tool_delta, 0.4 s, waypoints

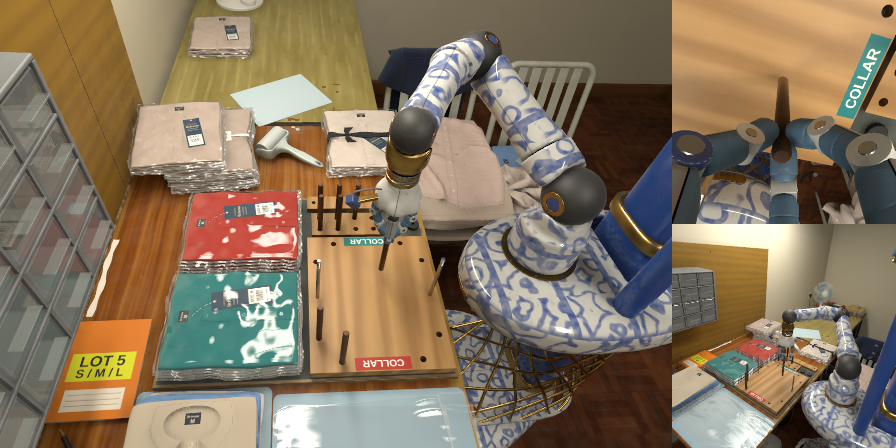R 143 674 585, -1 100 1, 20 -1 98, 6, tips 0 -13 146, 9 5 146, -9 5 146. Base. Camera 856, 4 74 67, 100 -5 0

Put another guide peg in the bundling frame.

R413360503501499500494t500513493i484491490m516491489
